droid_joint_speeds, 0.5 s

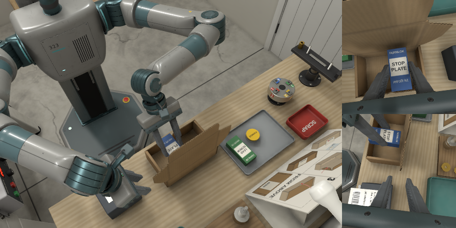R joints 113 11 -110 49 -43 82 -59, 761 -30 167, -2 39 -92, 100 5 0, 36. L joints 103 29 -86 102 -101 92 75, 686 119 117, 42 3 -91, 6 -100 -1, 49. Torso joints 557. Base. Camera 1053 -74 983, -47 25 -85, 52 85 -4

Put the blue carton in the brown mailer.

[0.00, 0.00, 0.00, -0.01, 0.00, 0.00, 0.00, 0.72, -0.07, 0.00, -0.03, 0.01, -0.07, -0.05, 0.02, 0.69, 0.000, 0.000, 0.000, 0.000]
